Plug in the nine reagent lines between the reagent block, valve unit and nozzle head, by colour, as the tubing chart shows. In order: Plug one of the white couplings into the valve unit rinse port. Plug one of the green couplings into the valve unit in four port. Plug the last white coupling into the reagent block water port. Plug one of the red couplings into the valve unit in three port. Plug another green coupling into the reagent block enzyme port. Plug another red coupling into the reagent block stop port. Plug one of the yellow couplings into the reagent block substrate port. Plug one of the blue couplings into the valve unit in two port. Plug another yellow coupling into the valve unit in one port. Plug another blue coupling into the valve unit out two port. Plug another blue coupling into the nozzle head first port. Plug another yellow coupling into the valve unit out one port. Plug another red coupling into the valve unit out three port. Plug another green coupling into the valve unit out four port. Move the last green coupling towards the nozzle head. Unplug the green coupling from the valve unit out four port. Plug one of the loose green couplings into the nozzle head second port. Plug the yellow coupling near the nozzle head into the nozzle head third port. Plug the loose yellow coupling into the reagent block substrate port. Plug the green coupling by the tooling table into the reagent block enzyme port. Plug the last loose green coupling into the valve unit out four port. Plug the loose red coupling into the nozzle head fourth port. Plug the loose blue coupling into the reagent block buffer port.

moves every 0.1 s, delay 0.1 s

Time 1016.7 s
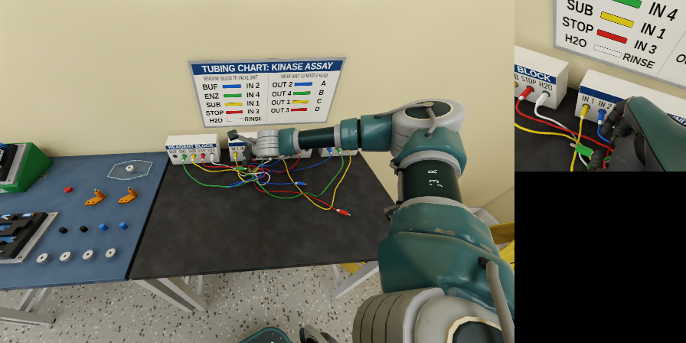C546 R490623385463593506503495600012t517528607i518566608m506544574r490540566l479539559e577551324 E476546

R496510501499499498500e490499505
R495513501499499498500
R496513501498500498500
R496513501498500497500
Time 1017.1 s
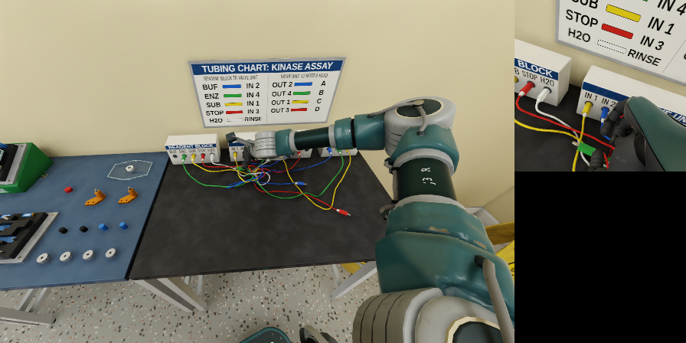C546 R489628386465594504502496600011t517529606i518566608m506544574r490540566l478539560e574551326 E476546

R496513501
R497512500499499498500
R498509500
R499509500499500499500
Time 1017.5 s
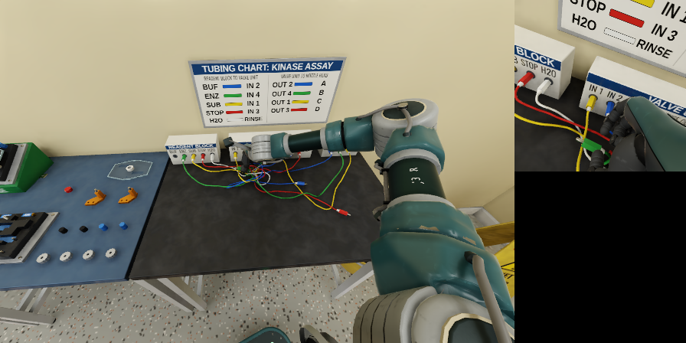C546 R487633387468595502501498600011t517529606i518566608m506544574r490540566l478539560e570553328 E476546

R499509499499501499500
R499509499
R499508499
R499507499
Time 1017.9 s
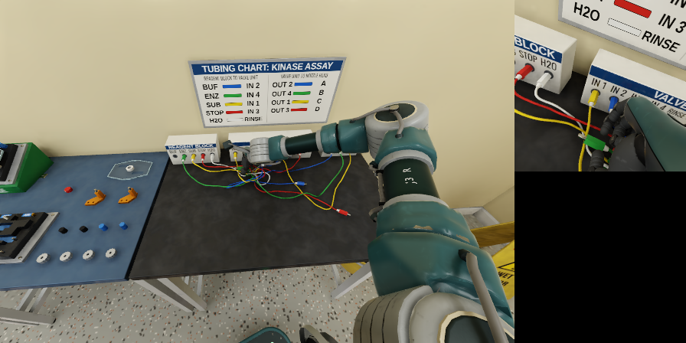C546 R487637387469595501502500600011t517529606i518566608m506544574r490540566l478539560e568555328 E476546

R500505499
hold
hold
hold
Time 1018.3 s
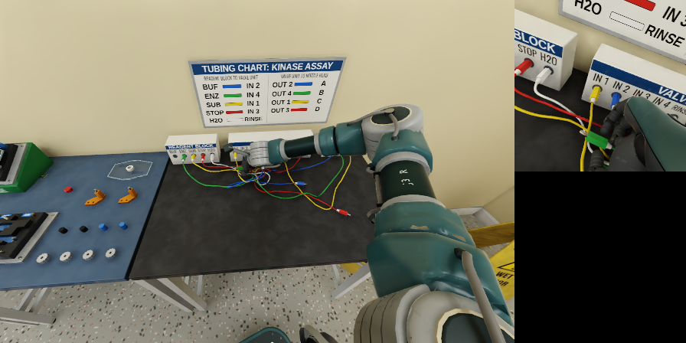C546 R487639387469595501502500600011t517529606i518566608m506544574r490540566l478539560e568556329 E476546

Rt500502500i500496500
Rt500504500i500495500
Ri500495500
Rt500503500i501494500
Rt500502500i501494500
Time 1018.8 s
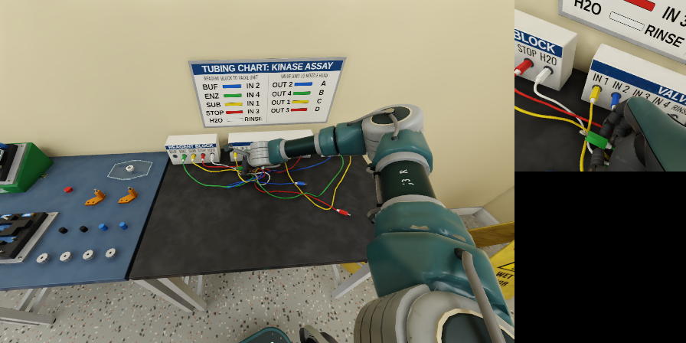C546 R487639387469595501502500600005t517532606i518561608m506544574r490540566l478539560e568556329 E476546

Rt500499500i500499499
Rt501506496i501493495m500500499r500501498l501501499
R499500498t502515491i503486490m500500497r500500497l501500497
Rt503520489i504482488r500500497l501500497
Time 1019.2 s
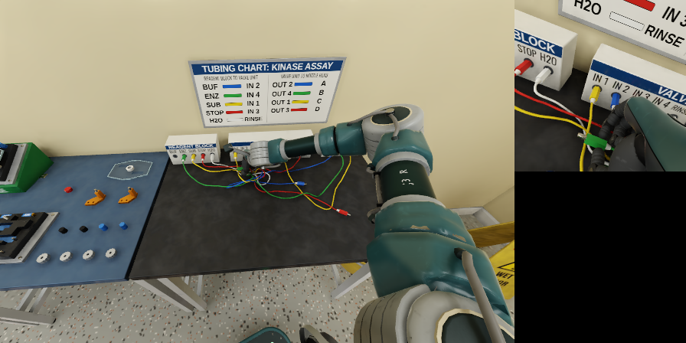C546 R487639387469595501502500600003t517533606i518558607m507544573r490540565l479539559e568556329 E476546

Rm500500497r500500497l501500497
Rt502519490i504481489m500500497r500500497l501500497
Ri504481488m500500497r500500497
Rm500500497r500500497l500500498
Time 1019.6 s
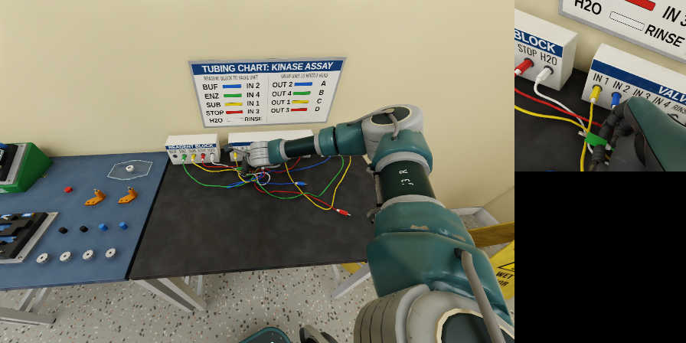C546 R487640387469595501502500600001t518535605i518557608m507544569r490540561l479539555e568556329 E476546

Rt502514492i503486491
Rt501504498i501496498m500500501r500500501l500500501
Rt500499500i500501500m500500502
Rt500498500
